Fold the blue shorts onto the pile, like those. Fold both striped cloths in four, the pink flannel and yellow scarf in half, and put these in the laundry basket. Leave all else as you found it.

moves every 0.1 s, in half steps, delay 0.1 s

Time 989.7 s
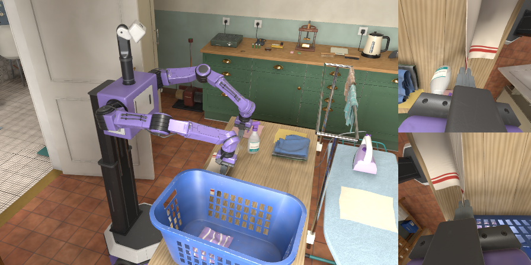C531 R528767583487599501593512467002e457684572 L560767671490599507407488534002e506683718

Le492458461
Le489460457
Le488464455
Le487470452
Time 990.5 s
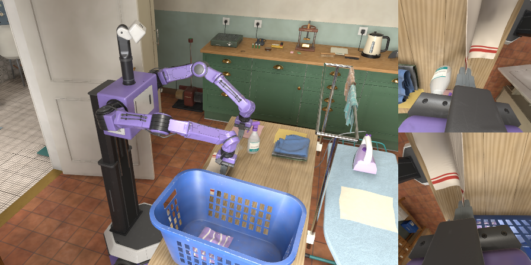C531 R528767583487599501593512467002e457684572 L560767671490599507407488534002e501669699

Le483492446
Le481496445
R492504503498500495500 L494502504498500495500
R481508509495500487500 L481506509495500487500
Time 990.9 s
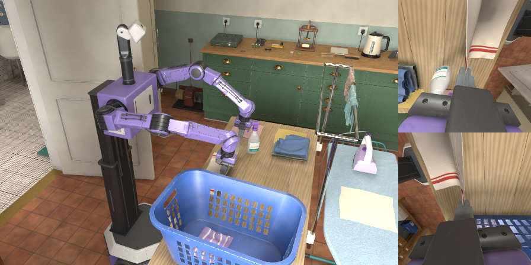C531 R528767583488599500594511467002e457683571 L560767671491599507407489534002e498667690

R470512513492500479500 L469510514492500479500
R463512518490500473500 L462512516490500473500
R461512517491500472500 L460514515489500471500
R462514516490500469500 L461516513489500471500
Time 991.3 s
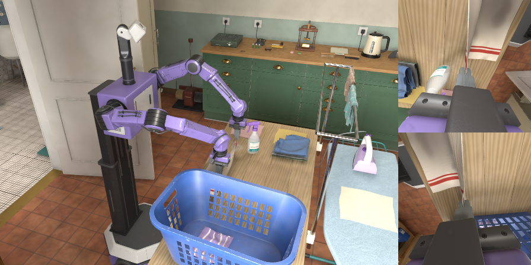C531 R523769585501600495594497466002e453675566 L555769673504600502406503534002e494659690

R463518514490500469500 L461518513488500468500
R462518516489500466500e484442515 L461518513489500466500
R459520517487500466500e493442539 L460520515488500464500
R457524517486500463500e503440570 L458522514486500463500
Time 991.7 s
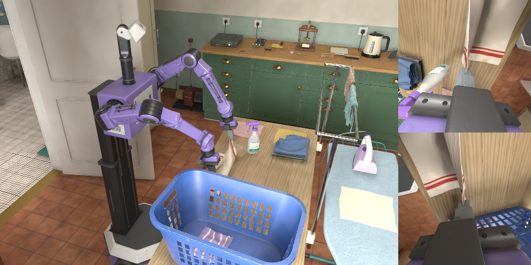C531 R515773588525596487590472467002e448661567 L546773676527596494410527533002e488649691

R453530516485500465500e512456583 L458530516486500463500
R453536516487500466500e516490551 L458536516486500463500e517514516
R456542515487500466500 L458542516486498463500e527532513
R462546516488500464500 L461544513486498463500e534548502
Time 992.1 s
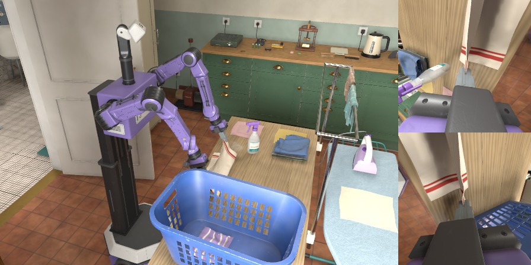C531 R506780591545587478582450471002e451658577 L538780679548586486419550530002e491651694

R469546514489500462500 L465546510487500466500
R472546513490500465500 L469546510488500468500
R474546514492498470500 L473546510489500471500
R477546511490500473500 L478546510488498473500
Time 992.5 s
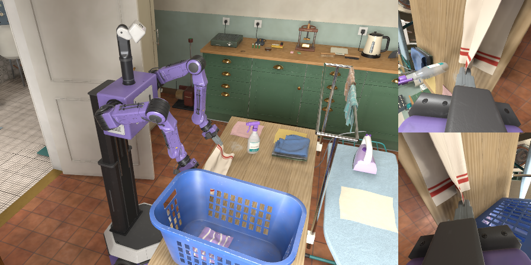C531 R500788593563573473569432475002e456672574 L532789681565574480431568525002e497664691

R481546509491500476500 L481544507490500473500
R484544506493500477500 L484544506493500477500
R487544505494500480500 L487542505493500481500e506584477
R489542504495500482500 L489542504494498484500e505576485
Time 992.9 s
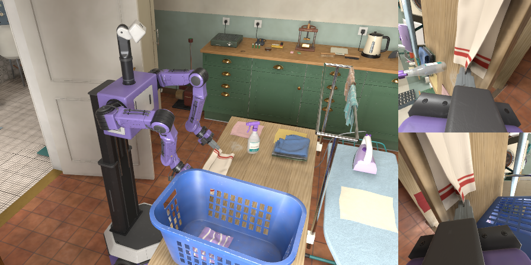C531 R497797595572562470558422479002e459686576 L529797682575562477441578521002e499680685

R492534503495500487500 L492534503495500487500
L495520502497500492500
hold
hold
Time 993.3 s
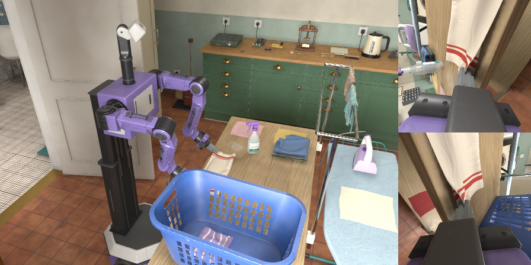C531 R496801595576557469554418481002e460694577 L528802683578557475446582519002e499688683

R498500499
hold
R500500500
hold
R503500499 L503500499
hold
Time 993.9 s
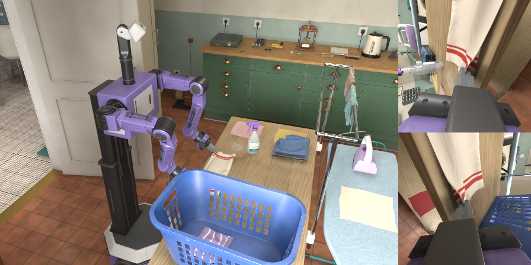C531 R496801595576557469554418481002e460694577 L528801683578557475446582519002e499688683

hold
hold
R500500500500500500510 L500500500500500500510
R500500500500500500506 L500500500500500500506
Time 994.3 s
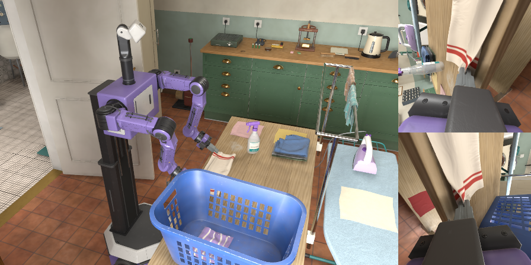C531 R496801595576557469554418481002e460694577 L528802683578557475446582519002e499688683

hold
hold
R500500500500500500507 L500498500500500500507
R500498500
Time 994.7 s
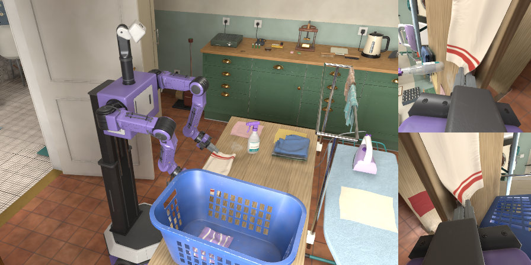C531 R496801595576557469554418481007e460694577 L528802683578557475446582519007e499688683

R500498500500500500504 L498498499500500500504
R497494501 L497496501
R492494503 L492494503
R482486505 L484486506
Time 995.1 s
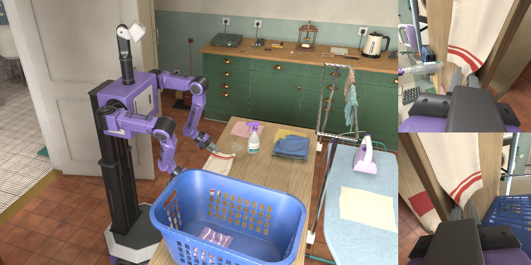C531 R496801595576557469554418481016e460693577 L528801683578557475446582519017e499688683

R474478508501500503500 L476478509501500503500
R471470511502500505500 L469470510502500505500
R475466511502500510494 L472466509504500511494
R498472504506500516500 L496472500506500516500
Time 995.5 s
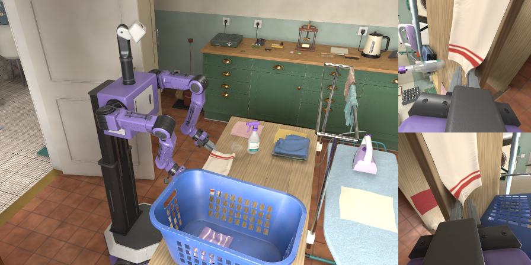C531 R492797596575559469555419480016e459690576 L524797684577559476445581520017e499684682

R524480496508500521496 L523482489508500521496
R545498488509500524500 L542498480509500524500e502444538
R552516487508500521495 L550514477508500521495e506468536
R545530488507500519500 L543530483507500519500
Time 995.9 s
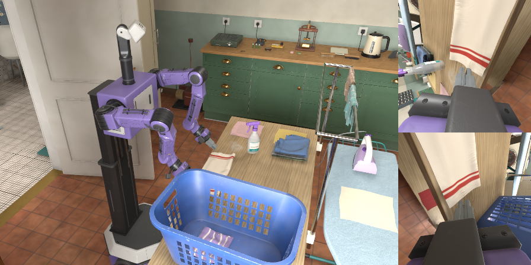C531 R495794596567568472564427477003e458680575 L526794683570568479436573523005e498673687

R533538491505500513500 L532538488505500513500
R516536494503500508500 L516536494503500508500
R506528496 L506528496
R501520498501500503500 L501520498501500503500
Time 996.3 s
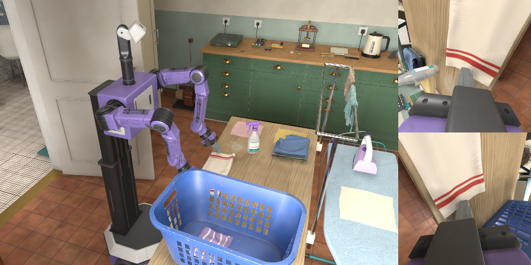C531 R502801594560575474571434475000e459683576 L533801680563576481429565526000e500676689

R500516500 L500516500
R502510501 L500510500
R500506500 L500506500
R500504500 L500504500
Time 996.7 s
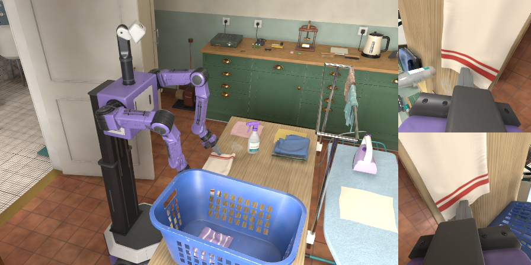C531 R502803594560576475572435474000e459684576 L533803680562576481428565526000e500677689

hold
R500504500
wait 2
R493504501 L497504503
R487504505 L489504504
